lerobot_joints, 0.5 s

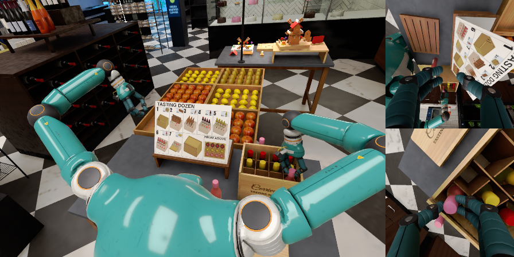R joints 106 81 -104 107 104 -85 -4, 395 -360 223, -17 -17 -97, 68 70 -24, 18, tips 0 -17 144, 12 18 147, -12 18 146. L joints 114 91 -90 88 -42 89 23, 436 316 427, 1 -49 -87, 100 1 1, 26, tips 0 22 146, 12 -21 147, -12 -21 147. Torso joints 485. Base. Camera -211 -205 902, 73 31 -61, 31 -94 -11
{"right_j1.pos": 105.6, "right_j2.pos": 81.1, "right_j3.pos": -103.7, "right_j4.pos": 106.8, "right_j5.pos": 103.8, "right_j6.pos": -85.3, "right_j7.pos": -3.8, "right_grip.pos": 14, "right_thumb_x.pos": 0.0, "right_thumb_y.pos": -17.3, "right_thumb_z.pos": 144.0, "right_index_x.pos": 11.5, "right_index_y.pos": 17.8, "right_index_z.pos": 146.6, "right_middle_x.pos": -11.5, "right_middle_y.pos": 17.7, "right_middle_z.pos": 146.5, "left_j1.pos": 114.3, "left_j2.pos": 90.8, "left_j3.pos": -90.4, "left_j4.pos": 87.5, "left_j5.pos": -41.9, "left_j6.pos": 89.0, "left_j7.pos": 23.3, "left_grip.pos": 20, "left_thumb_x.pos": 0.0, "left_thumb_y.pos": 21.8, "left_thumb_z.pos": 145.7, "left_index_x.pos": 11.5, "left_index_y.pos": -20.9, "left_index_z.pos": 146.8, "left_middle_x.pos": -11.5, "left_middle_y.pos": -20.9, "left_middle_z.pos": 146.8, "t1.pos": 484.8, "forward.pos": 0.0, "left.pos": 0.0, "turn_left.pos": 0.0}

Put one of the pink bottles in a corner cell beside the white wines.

{"right_j1.pos": 103.6, "right_j2.pos": 79.5, "right_j3.pos": -106.5, "right_j4.pos": 106.9, "right_j5.pos": 101.8, "right_j6.pos": -80.4, "right_j7.pos": -3.0, "right_grip.pos": 2, "right_thumb_x.pos": 0.0, "right_thumb_y.pos": 5.4, "right_thumb_z.pos": 133.4, "right_index_x.pos": 11.5, "right_index_y.pos": -4.5, "right_index_z.pos": 137.0, "right_middle_x.pos": -11.5, "right_middle_y.pos": -5.1, "right_middle_z.pos": 136.5, "left_j1.pos": 114.3, "left_j2.pos": 90.9, "left_j3.pos": -90.4, "left_j4.pos": 87.5, "left_j5.pos": -41.9, "left_j6.pos": 89.0, "left_j7.pos": 23.3, "left_grip.pos": 21, "left_thumb_x.pos": 0.0, "left_thumb_y.pos": 21.7, "left_thumb_z.pos": 145.8, "left_index_x.pos": 11.5, "left_index_y.pos": -21.3, "left_index_z.pos": 146.9, "left_middle_x.pos": -11.5, "left_middle_y.pos": -21.3, "left_middle_z.pos": 146.8, "t1.pos": 484.8, "forward.pos": 0.0, "left.pos": 0.0, "turn_left.pos": 0.0}
